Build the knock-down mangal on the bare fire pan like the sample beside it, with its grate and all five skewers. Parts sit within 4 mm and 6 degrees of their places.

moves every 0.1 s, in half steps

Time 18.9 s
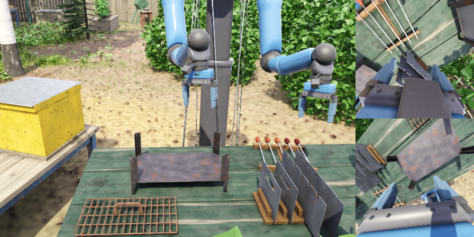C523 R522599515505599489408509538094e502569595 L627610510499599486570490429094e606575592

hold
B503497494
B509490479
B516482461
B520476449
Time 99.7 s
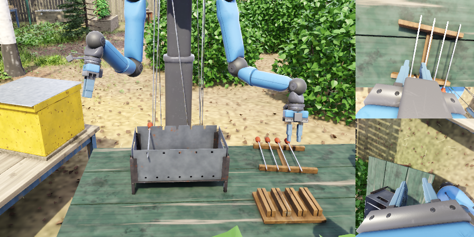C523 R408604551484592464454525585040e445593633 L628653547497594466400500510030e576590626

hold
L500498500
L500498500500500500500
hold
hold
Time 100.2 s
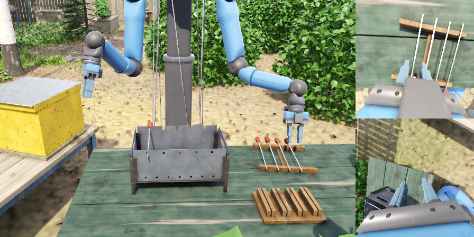C523 R408604551484592464454525585040e445593633 L628653547497594467400500510030e577589625

L498510495
L498520490
L498528486
L499534484497500501500
L498538486
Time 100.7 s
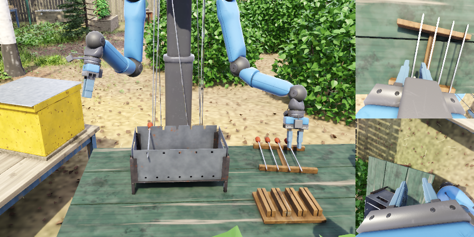C523 R408604551484592464454525585040e445593633 L628660544496594466400500510030e578588623

L499534488
L498528490
L497522492
L500512496
hold
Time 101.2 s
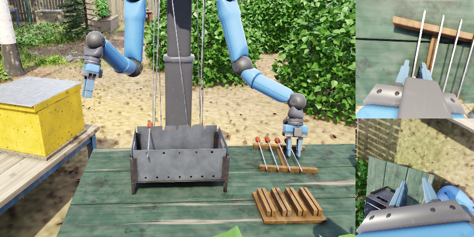C523 R408604551484592464454525585040e445593633 L627667541496594466400500510030e580587620

hold
hold
hold
L500498500500500500470
hold
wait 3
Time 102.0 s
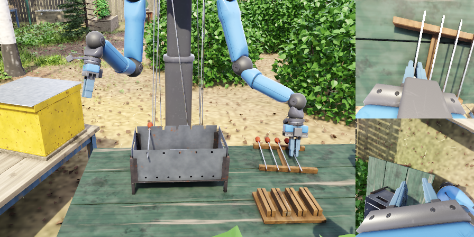C523 R408604551484592464454525585040e445593633 L627666541496594466400500510004e580587620

hold
hold
hold
L500492500
L498476499
L489454499
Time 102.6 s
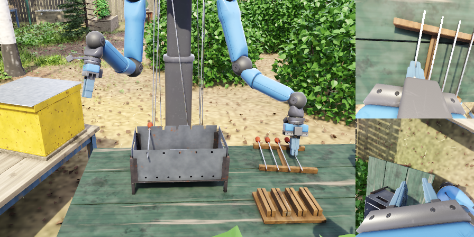C523 R408604551484592464454525585040e445593633 L627664541496594466400500510003e580587620

L473434496
L451422492
L428418488500498500500
L414422485
L406426484500498500500
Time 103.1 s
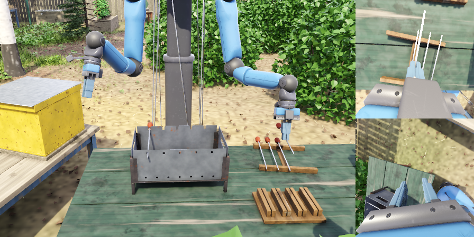C523 R408604551484592464454525585040e445593633 L612644539497594466400500509003e571591626

L402432482
L400438483501498503500
L396446481501496503500
L392452479499496502500
L389458482
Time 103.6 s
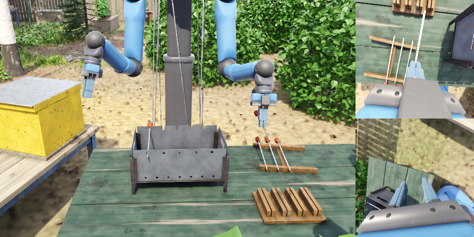C523 R408604551484592464454525585040e445593633 L584628534498594466400500505003e563592629

L387464481500498500500
L385472480500496500500
L383476480499496502500
L383480480499496502500
L383482480
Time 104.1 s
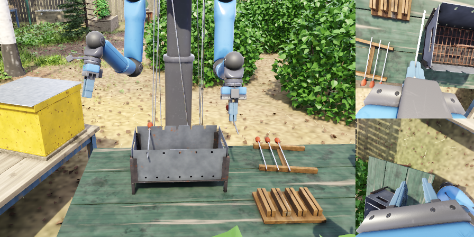C523 R408604551484592464454525585040e445593633 L553620529500594465400500502003e557591625

L385486480502498501500
L383490480502496501500
L383494481
L383498481499498502500
L384502482499496502500
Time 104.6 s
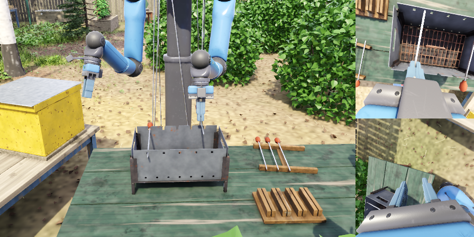C523 R408604551484592464454525585040e445593633 L520618523501594466400500499003e546587615

L384508482
L387516481500498500500
L393524482500498500500
L416530486499498502500
L449530491
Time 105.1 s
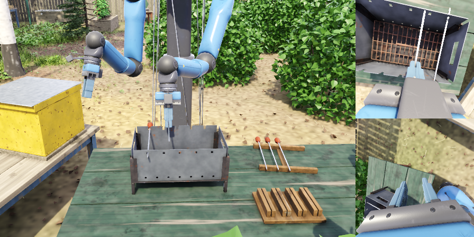C523 R408604550484592464454525585040e445593633 L491623519502594466400501496003e532580605

L478522496
L494510499
L502502501
hold
hold
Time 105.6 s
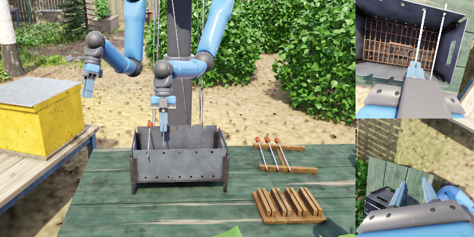C523 R408604551484592464454525585040e445593633 L488626518501594466400500496003e531579605

hold
L501508498501498498500
L502518496
L503520495500498500500
L503518490
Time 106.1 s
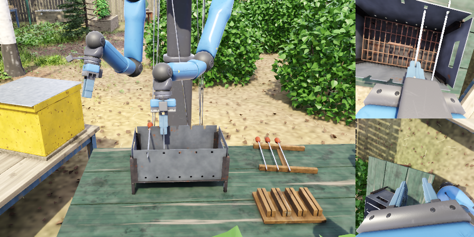C523 R408604551484592464454525585040e445593633 L488630517503594466400501494003e531579604

L500510487
L501504485
L502500483
L502500483
L501498479
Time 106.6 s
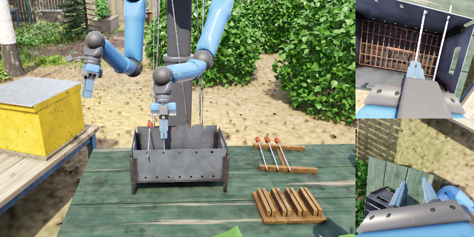C523 R408604551484592464454525585040e445593633 L489631513502594466400500494003e530576601

L502498477
L501502479
L502504483
hold
hold
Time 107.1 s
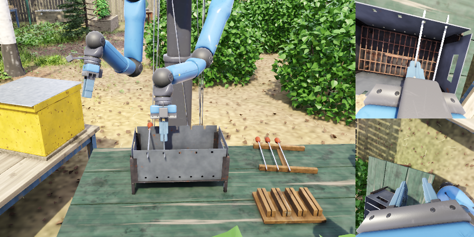C523 R408604551484592464454525585040e445593633 L489631508502594465400500494003e529573597

hold
hold
L500502500500500500521
hold
hold
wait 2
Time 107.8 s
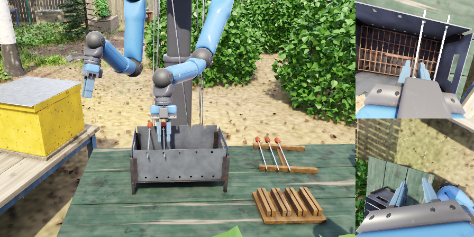C523 R408604551484592464454525585040e445593633 L489632508502594466400500494024e529574597

hold
L500496500
L501482503
L505466507500500500506
L533456518
L567454528500502500500
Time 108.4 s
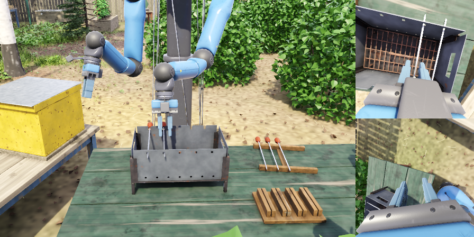C523 R408604550484592464454525585040e445593633 L492625510502594465400500494029e531576599

L593464533502504501500
L608480534502504501500
L614490535500504500500
L614492535500504500500
L614492535500504500500
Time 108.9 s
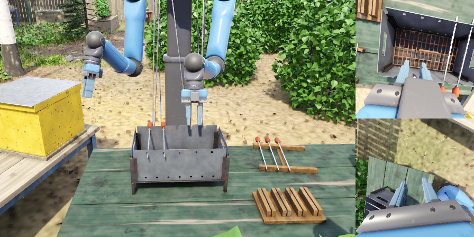C523 R408604551484592464454525585040e445593633 L520619519500594465400499498030e546586612

L614494535502504501500
L614498535502504501500
L614504535500504500500
L612516534500504500500
L609526532501504498500
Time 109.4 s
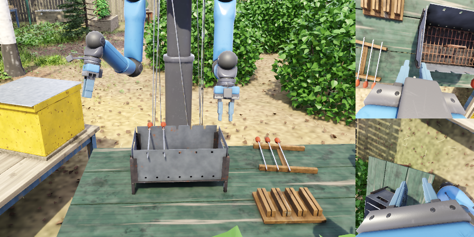C523 R408604551484592464454525585040e445593633 L551620529497594466400498503030e557591624

L606536533
L604542532501502498500
L602548531501504498500
L601550531
L602550533499502497500
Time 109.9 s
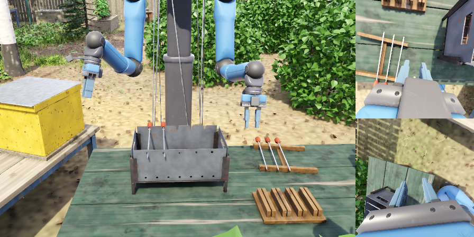C523 R408604551484592464454525585040e445593633 L580632537497594467400499506030e562593633

L603548534499502497500
L602546533501504498500
L602546531
L597548529499502497500
L588548525499502497500
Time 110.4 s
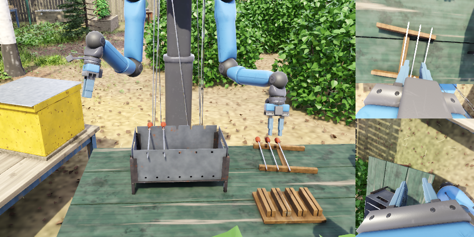C523 R408604551484592464454525585040e445593633 L608645546497594466400500509030e566592633

L560542513
L532532502
L512518499500500500500
hold
hold
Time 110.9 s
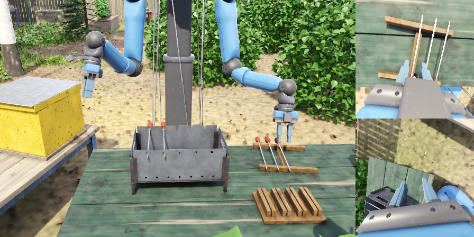C523 R408604551484592464454525585040e445593633 L617653548496594466400500510030e570592631

hold
hold
L501516494
L500534487
L497542483500502500500
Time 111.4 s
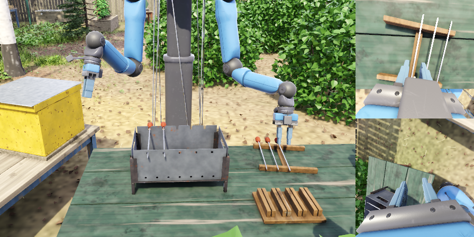C523 R408604551484592464454525585040e445593633 L617656547497594466400500510030e571591629

L497544483
L498540486
L499532488
L498518495
hold
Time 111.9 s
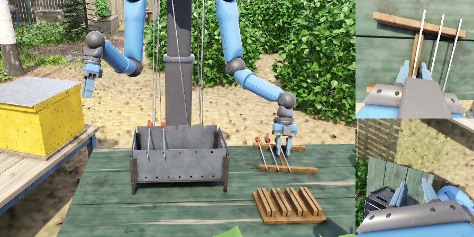C523 R408604551484592464454525585040e445593633 L616666543496594466401500511030e573590625

hold
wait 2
L500498500500500500470
hold
L500500500
hold
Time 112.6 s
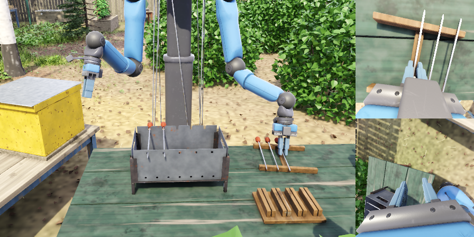C523 R408604551484592464454525585040e445593633 L616666543496594466401500511005e573590625

hold
hold
L500490500
L500476500
L487458498
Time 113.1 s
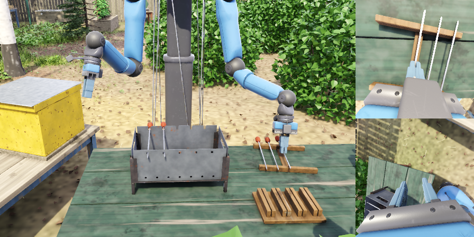C523 R408604551484592464454525585040e445593633 L616662543496594466401500510003e573590626

L465440494500498500500
L438432490
L414436485500496500500
L399442485500496500500
L395446483500496500500
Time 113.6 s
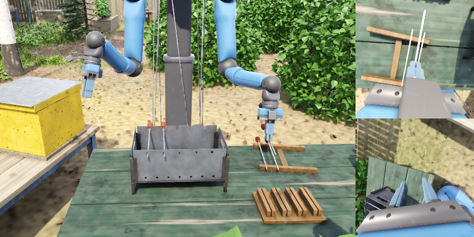C523 R408604551484592464454525585040e445593633 L598647540498594466400501508003e565592632

L398446482
L398442482499498502500
L397440484501496503500
L399440485
L398442482499498502500
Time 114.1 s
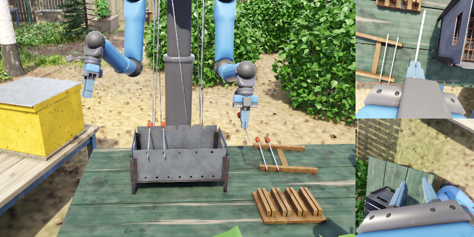C523 R408604551484592464454525585040e445593633 L567629535499594466400500504003e560593633

L396444481499496502500
L393452478502496501500
L391462477502496501500
L388472475500496500500
L387482472499496502500
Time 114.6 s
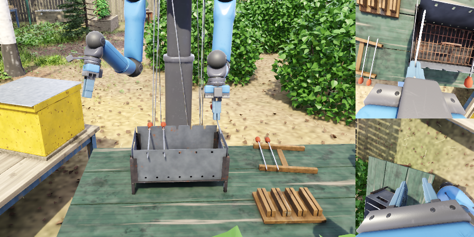C523 R408604551484592464454525585040e445593633 L537619529501594466400501500003e554591623

L386494470499496502500
L386502470500496500500
L389512469500496500500
L397524470499496502500
L418530476
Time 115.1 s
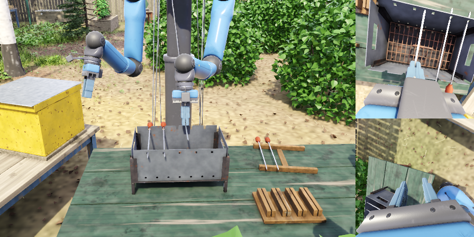C523 R408604551484592464454525585040e445593633 L507622520502594466400500495003e541585611

L450530485498498499500
L477522491
hold
hold
hold
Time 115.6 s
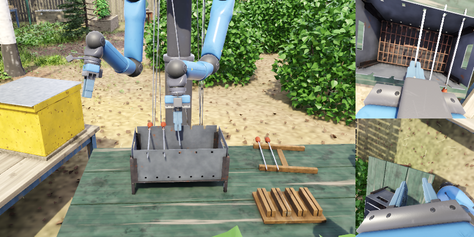C523 R408604551484592464454525585040e445593633 L502626519503594466400501494003e538583608

hold
hold
L500510500501500503500
L501518498
L501520494
L500518491
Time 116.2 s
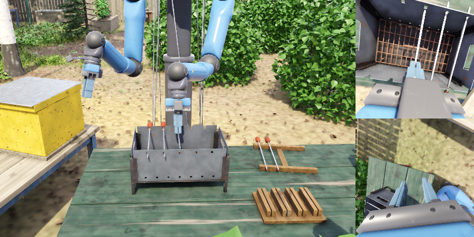C523 R408604551484592464454525585040e445593633 L502629518502594466400500494003e538583608

L500510487
L501502485
L502498483
L502498483
L501498479
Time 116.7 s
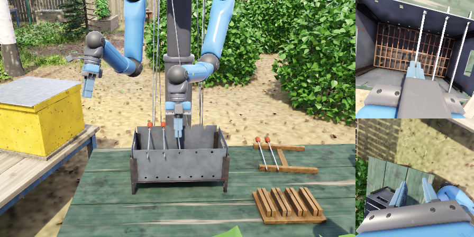C523 R408604551484592464454525585040e445593633 L502630514502594466400500494003e537581605

L502500477
L501502480
L501502485
L500500491
hold
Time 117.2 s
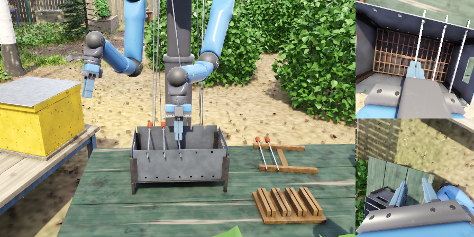C523 R408604550484592464454525585040e445593633 L502631509502594466400500494003e536579601

hold
hold
hold
hold
L500500500500502500521
hold
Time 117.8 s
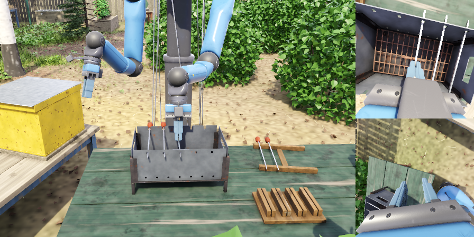C523 R408604551484592464454525585040e445593633 L502631509501594466400500495003e536579601

hold
hold
hold
hold
L501490503
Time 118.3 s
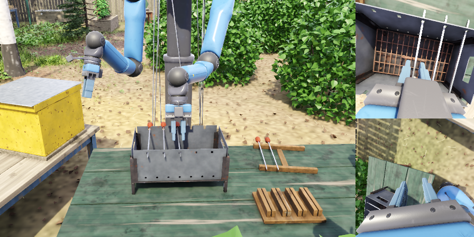C523 R408604551484592464454525585040e445593633 L502631509501594466400500495024e536579601

L501474507
L519460516500500500506
L551450529500502500500
L581456539502504501500
L601472544502504501500
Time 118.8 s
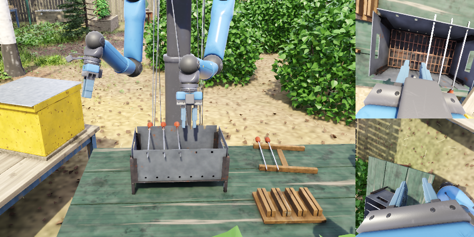C523 R408604551484592464454525585040e445593633 L515620516500594466400499497030e542583607

L611486547500506500500
L614494548500506500500
L615498546500506500500
L613504546500504500500
L612514545502504501500
